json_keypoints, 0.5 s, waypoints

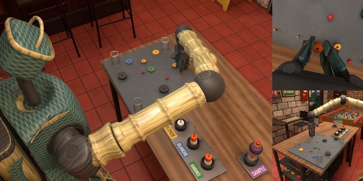R 828 24 921, 1 0 -100, 24 97 1, 25. Base. Camera -52 -792 2124, 37 54 -76, 77 -63 -7
{"arm": {"points": [827.2, 23.7, 1041.4, 822.6, 2.3, 921.3, 833.4, 45.9, 921.5]}, "base": [0.0, 0.0, 0.000]}

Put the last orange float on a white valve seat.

{"arm": {"points": [759.0, -43.5, 1101.2, 755.2, -60.2, 981.2, 763.6, -26.1, 981.3]}, "base": [0.1, 0.0, 0.000]}
